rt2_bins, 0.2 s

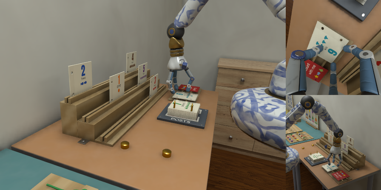R 440 -187 45, -16 -1 -99, 99 1 -16, 61, tips 0 -39 147, 33 19 147, -33 19 147. Base. Camera 277 701 301, 34 -89 -31, -93 -37 5

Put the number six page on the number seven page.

0 117 128 127 129 103 128 89 128 119 128 136 132 128 120 132 128 128 128 128
